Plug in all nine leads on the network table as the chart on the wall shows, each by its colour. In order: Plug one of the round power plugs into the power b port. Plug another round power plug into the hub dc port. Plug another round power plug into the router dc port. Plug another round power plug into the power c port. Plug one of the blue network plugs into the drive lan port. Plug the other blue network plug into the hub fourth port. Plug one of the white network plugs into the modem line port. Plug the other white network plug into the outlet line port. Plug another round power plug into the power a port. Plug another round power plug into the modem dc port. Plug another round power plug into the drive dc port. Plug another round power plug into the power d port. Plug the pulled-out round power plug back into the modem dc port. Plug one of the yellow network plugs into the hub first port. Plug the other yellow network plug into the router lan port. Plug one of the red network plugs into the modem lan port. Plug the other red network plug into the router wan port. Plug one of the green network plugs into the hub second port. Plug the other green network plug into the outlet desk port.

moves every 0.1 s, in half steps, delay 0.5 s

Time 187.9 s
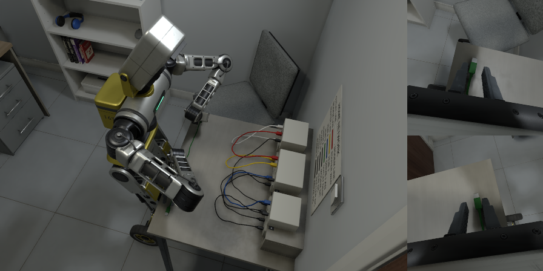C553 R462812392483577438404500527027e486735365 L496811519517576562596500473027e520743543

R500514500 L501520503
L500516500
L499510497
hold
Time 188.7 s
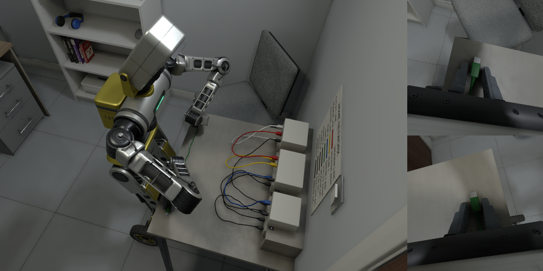C553 R461822390483576438404500527026e485741365 L496821522519576562596500472027e518746544

hold
hold
hold
R506488501501496498500 L500490496497504501500
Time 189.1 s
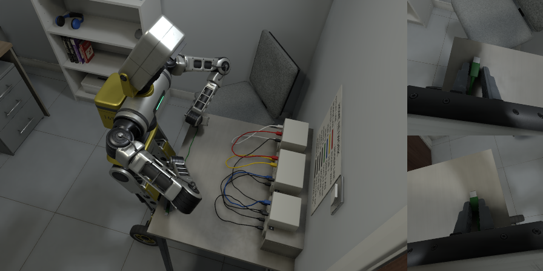C553 R461822390482576438404500527014e485741365 L497821522518576562596500472014e519746543

R514470504501492498500 L506472490499508502500
R523448509500486500500 L515448483500514500500
R529434513499482502500 L521434477500520500500
R545432522500474500500 L533432473501528498500
R560438532500466500500 L546438470501534498500
R571458538498462499500 L554458472500536500500
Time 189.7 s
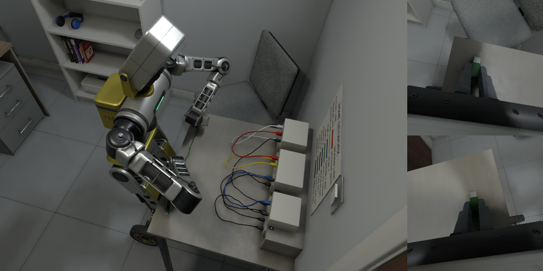C553 R462820391484577438403500525014e486739365 L497820521519577561595500470014e519745544

R573476542498462499500 L558476477500536500500
R576484544500464500500 L560486478500538500500e507454500
R576488544500464500500 L558486477501538498500
R575488545500462500500 L559486475501538498500
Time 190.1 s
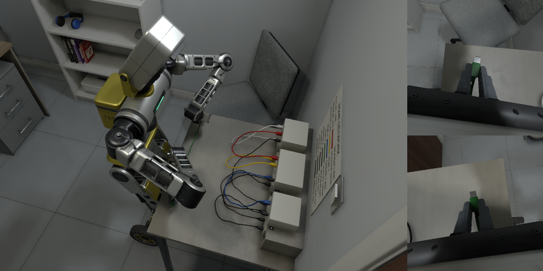C553 R470806395495577436400500508014e491729369 L503806516530577556588500453014e523736541

R575488545500462500500 L559488475500536500500
R575488545500462500500 L558488477500536500500
R575488545501462498500 L557486476500538500500
R574486547501462498500 L557486476500538500500e483480536
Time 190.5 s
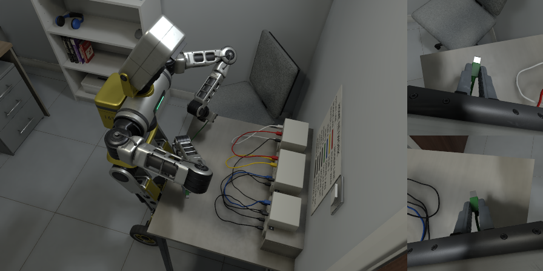C553 R487800404513577437402500480014e496722379 L516800511545577546572500430014e525727541

R574486547500462500500 L557488476498538499500e473496552
R574488547500462500500 L557488476498538499500e470506550
R574488547500462500500 L556488473500538500500e473506545
R576494548500464500500 L561498469500538500500e481504531
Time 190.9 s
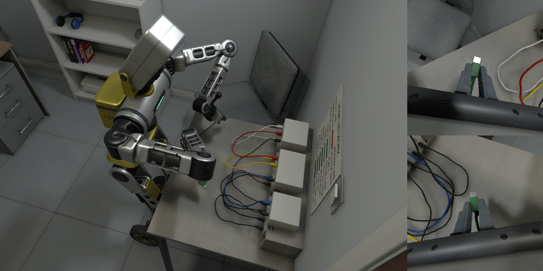C553 R503798414530576443412500453014e498717386 L529798505556576532549500413014e524718545

R579504550500464500500e503494511 L567510463500538500500e488512516
R585516549500462500500e504502521 L573524453500538500500
R588528548500462500500 L578536449500536500500
R587540545501464498500 L577546446500532500500
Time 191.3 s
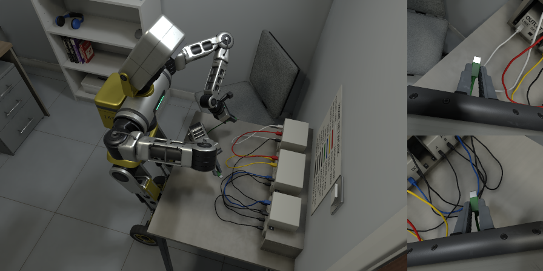C553 R520795424545576454429500430014e499712391 L541795500563576514523500403014e518718555

R583546541503468499500 L571550447500528500500e523524462
R573542530502476501500e503552511 L563544454498522499500e517536464
R561536518500486500500e498552503 L554536465498514499500
R554532507500492500500 L549532473
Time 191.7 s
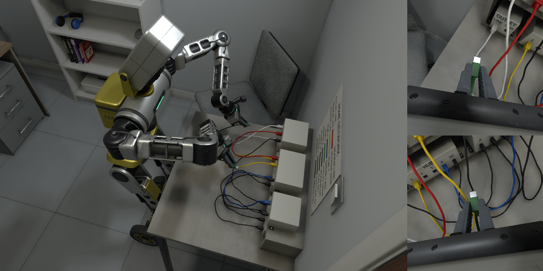C553 R538797435556576468451499413014e500713396 L557798491565576496494500400014e518720554

R551528500 L546528478499504502500
R542522497e495532504 L538522483
R530516497e495536497 L528514489500500500500
R515508498 L513508494
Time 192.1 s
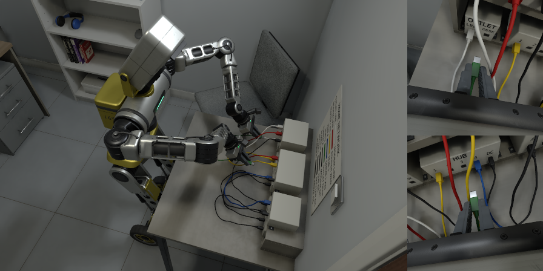C553 R555805443562576481470500404014e501723399 L572808481563576484476500403014e523726546

hold
R499502502
hold
R500502500 L503500499
